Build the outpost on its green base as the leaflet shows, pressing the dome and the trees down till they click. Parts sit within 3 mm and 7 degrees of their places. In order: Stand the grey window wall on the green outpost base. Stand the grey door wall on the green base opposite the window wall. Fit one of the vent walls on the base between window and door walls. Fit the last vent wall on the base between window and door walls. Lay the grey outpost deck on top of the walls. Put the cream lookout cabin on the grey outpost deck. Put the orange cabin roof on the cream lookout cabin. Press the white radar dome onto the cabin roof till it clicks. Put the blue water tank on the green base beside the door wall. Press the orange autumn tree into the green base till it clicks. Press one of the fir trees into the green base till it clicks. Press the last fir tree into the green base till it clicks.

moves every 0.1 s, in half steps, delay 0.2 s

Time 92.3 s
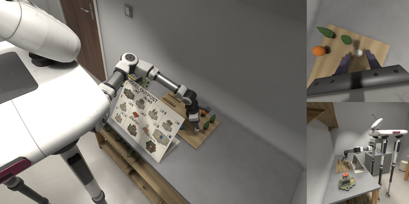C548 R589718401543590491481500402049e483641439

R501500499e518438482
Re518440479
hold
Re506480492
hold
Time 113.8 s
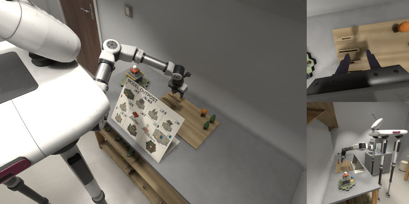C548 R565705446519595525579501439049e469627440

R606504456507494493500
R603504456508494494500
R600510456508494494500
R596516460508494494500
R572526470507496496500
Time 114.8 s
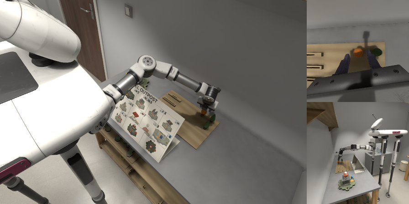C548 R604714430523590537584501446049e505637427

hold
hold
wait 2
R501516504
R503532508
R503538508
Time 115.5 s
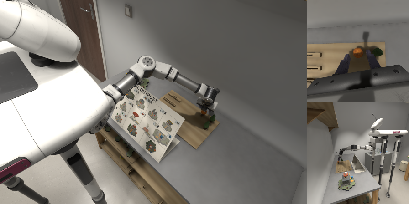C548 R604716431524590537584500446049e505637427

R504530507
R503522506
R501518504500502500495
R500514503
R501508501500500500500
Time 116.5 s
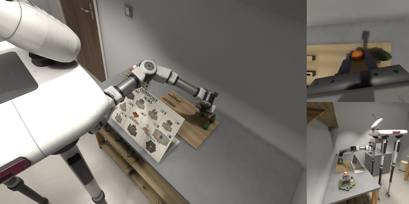C548 R605723432524590537584500446039e506643427

R500500500500500500495
hold
hold
R499472501
R493444504500496500500
R463436523500486500500
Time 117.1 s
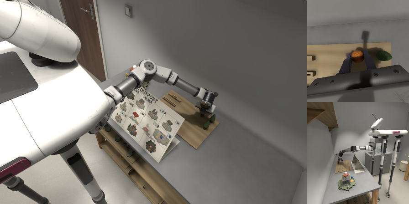C548 R605722432524590537584500446035e506642427

R431450541501476501500
R408468555499468501500
R401480557499464501500
R395486559500462500500
R395486559501464501500
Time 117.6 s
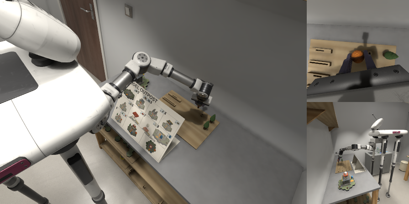C548 R588710443516590541594500465035e493632433

R397488561500464503500
R398492559499462501500
R397494558500462500500
R397496558500464500500
R395496559499464501500
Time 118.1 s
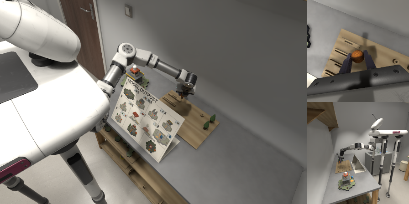C548 R561707458501590544600500498035e474626439

R397496558499462501500
R397496558501462501500
R395498557501464501500
R395502557500464500500
R397504558500464500500
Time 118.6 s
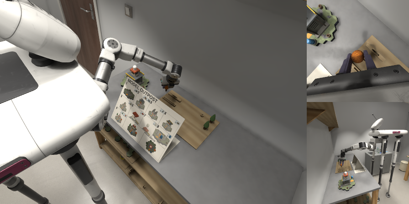C548 R536706472488590543596500527035e456623440

R398506557500462500500
R400508555499464501500
R407516551499468501500
R422526544500472500500
R455534525501482501500
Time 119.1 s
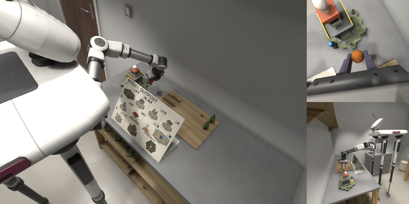C548 R510708486475590536582500557035e442624439

R483536508501494501500
R500526500
R503512500
hold
R500502500
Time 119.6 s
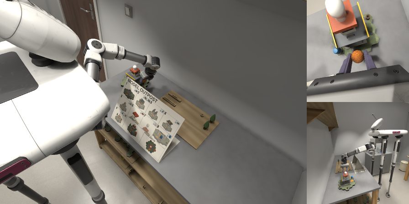C548 R501715491471590534576500565035e440628440

hold
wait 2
R499510501
R497522503
R497528503
R500524503
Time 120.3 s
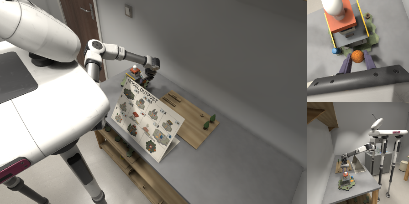C548 R501718491471590534576500565035e440629441

R501516501
R500512500503500500500
R500512500
R500516500
R500522500
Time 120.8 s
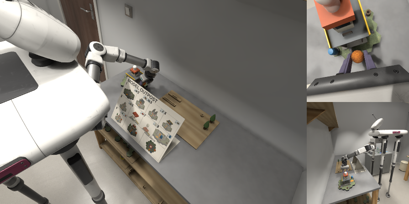C548 R501722491471589535576499565035e441631441

R500528500
R499528501
hold
R500516500
R500506500496500499500
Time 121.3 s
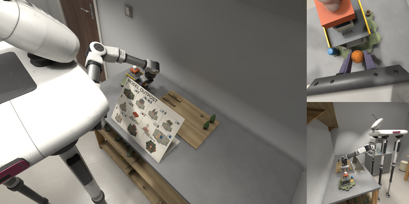C548 R501722491471589536576499565035e442632441

R499498499
R499492499
R500490500
hold
R500494500
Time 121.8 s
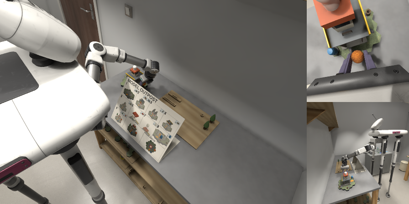C548 R501722491472590534576499565035e440631441

hold
hold
R500498500
R500500500501500501510
hold
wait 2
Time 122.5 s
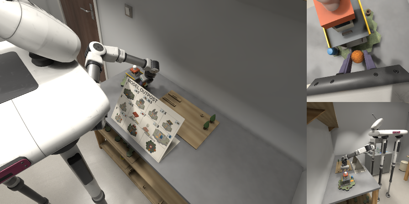C548 R501722491472589534576499565035e441632441

R500496497
R503476494
R508450489
R518424482497502500500
R533416470497506500500
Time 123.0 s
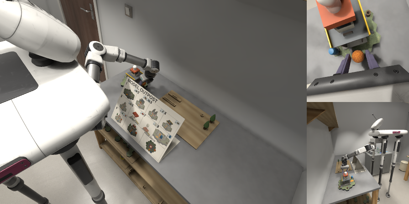C548 R502718491471589535576499565045e440628440

R555436453496516499500
R575464439493524496500e517502503
R586482431492528494500e523518508
R588486429492528494500e533512507
R588486429493528496500
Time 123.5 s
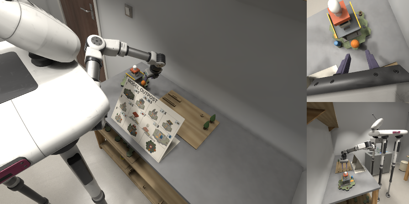C548 R515703479478591534584500555045e444624440

R589488428490528496500
R589492428490530496500
R589492428490530496500
R588494426492528497500
R589496428492528497500
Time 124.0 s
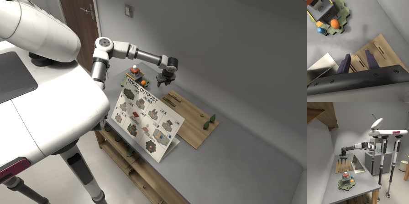C548 R538700461490594531595500531045e457624440

R589496428490530499500
R588496426490530499500
R586496428490528499500
R585498426490528499500
R586498428492530500500
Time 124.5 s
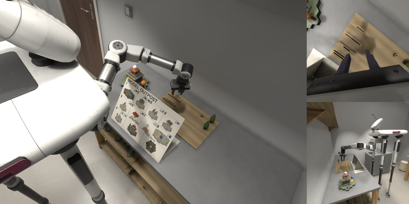C548 R561699442498597525600501505045e475627439

R588500426492530500500
R586504425490528501500
R585506426490528501500
R585506426490528501500
R583508428492530500500
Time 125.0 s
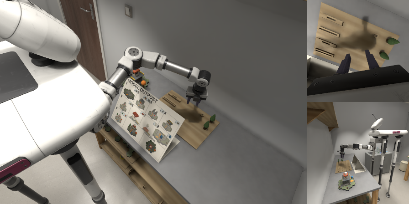C548 R583699423502599516598501480045e496632432

R579514432492528500500
R571522441493524501500
R544534462496514501500
R517540486
R501530501
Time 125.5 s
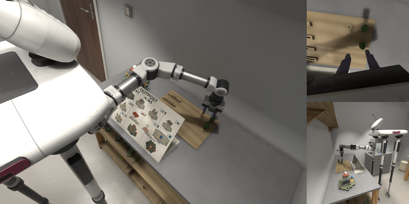C548 R604704405503600508590501456045e514639420

R499514501
hold
hold
hold
hold
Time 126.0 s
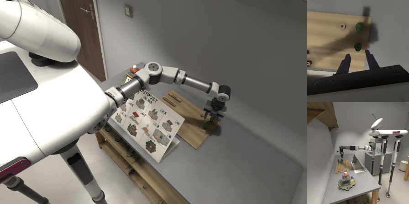C548 R604708405504600508590500456045e514641420

hold
Re497494500
Re501470493
Re501450487
R501498499e506442480
R501498499e506444477
Re506450477
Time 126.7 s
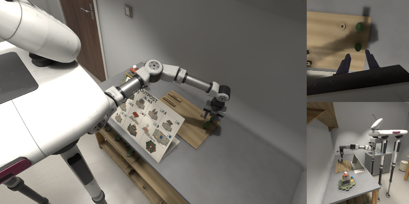C548 R604708405503600508590500456045e515632418

hold
hold
hold
hold
R503522503501500499500
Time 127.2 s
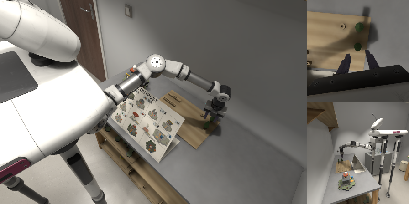C548 R604708405503600508590500456045e516626415

R503544506
R503560506
R503560506e511528497
R503550503
R501538501
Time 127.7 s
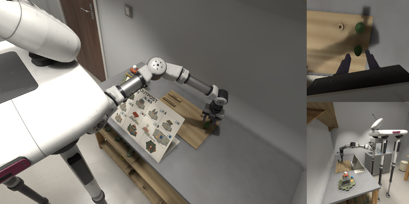C548 R605718406504600508590500456045e517631415

R500530503
R499524501500500500495
R500516500
hold
R501502501
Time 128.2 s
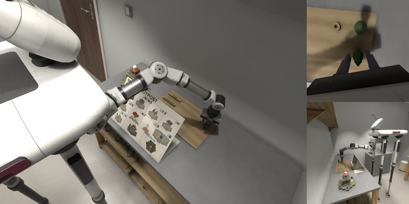C548 R605726406504600508590500456040e519636415

R499500501500500500495
R500500500
R500500500500500500495
hold
R500500500500500500495
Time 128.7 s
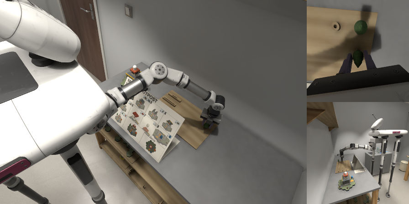C548 R605726406504600508590500456031e519636415

hold
R500500500500500500495
R500496500
R499472501
R494448506
R475438528
R452444551
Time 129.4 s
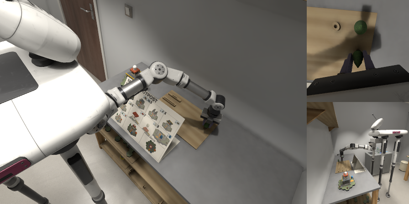C548 R605723407504600508590500456030e517633415

R436458569
R429470576
R427476579
R427476579e418490548
R425476581500498500500e418496545
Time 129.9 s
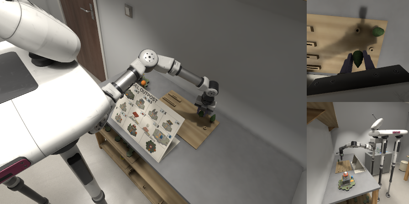C548 R591711422504600508590500456030e500623426

R424480582
R425482581
R425484581
R425488581e421512528
R425490581e422520527
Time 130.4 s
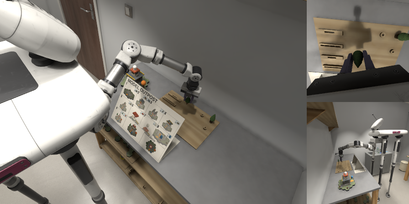C548 R571705442504600508590500457030e480620435

R425494583500498500500
R425496583
R424496582
R424496582
R424496582
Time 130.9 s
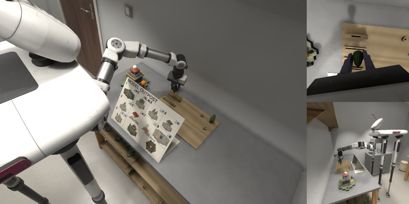C548 R549703466504600508591500458030e461623440

R425498581
R425500581
R424502582500498500500
R424506582
R425508583
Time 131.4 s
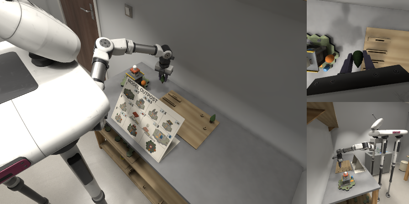C548 R531703485504600508591500458030e449626441

R427512582
R425516581
R425518581
R425518581503498500500
R425518581
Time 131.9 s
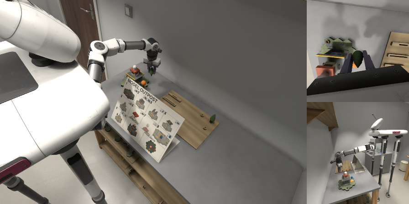C548 R512706506504600507591499458030e443633442

R427520579
R435528571
R448536558
R470540533
R490538513
